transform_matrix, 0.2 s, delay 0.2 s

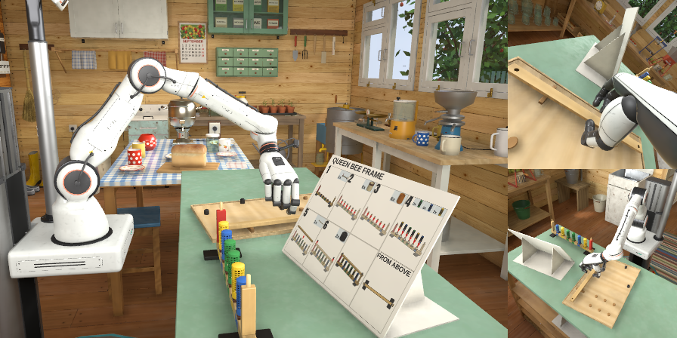R 680 -7 48, 0 -4 -100, 18 -98 4, 21, tips 24 36 155, 24 96 156, 9 62 105, -14 57 94, -31 56 84. Base. Camera 386 -1229 486, 15 96 -23, 99 -15 1
matrix: 0.983 0.183 0.003 0.680 0.183 -0.982 -0.037 -0.007 -0.004 0.037 -0.999 0.048; gripper: 0.021; thumb: 0.024 0.036 0.155; index: 0.024 0.096 0.156; middle: 0.009 0.062 0.105; ring: -0.014 0.057 0.094; little: -0.031 0.056 0.084
base: 0.000 0.000 0.000

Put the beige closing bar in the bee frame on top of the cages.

matrix: 0.983 0.184 0.003 0.680 0.184 -0.982 -0.036 -0.008 -0.003 0.036 -0.999 0.039; gripper: 0.022; thumb: 0.024 0.037 0.155; middle: 0.009 0.062 0.106; little: -0.030 0.056 0.084
